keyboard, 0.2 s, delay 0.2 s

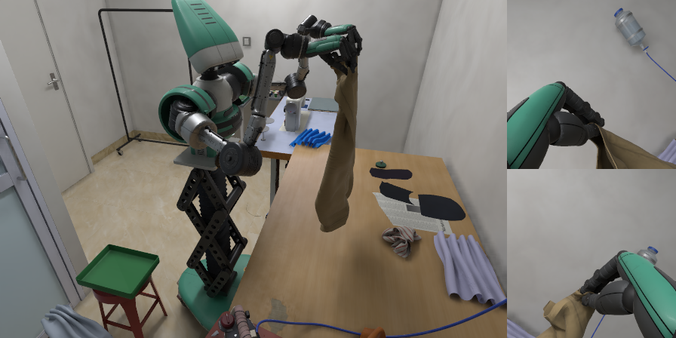R 263 204 893, 68 74 -4, 73 -68 -5, 0, tips 14 40 126, 23 51 126, 7 52 127, -10 43 56, -22 42 51. L 359 210 1165, 52 75 -42, -59 67 46, 0, tips 15 -41 125, 26 -48 125, 6 -49 126, -11 -43 56, -22 -41 51. Base. Camera 1731, -1 51 86, 100 1 0

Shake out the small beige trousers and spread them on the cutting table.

-
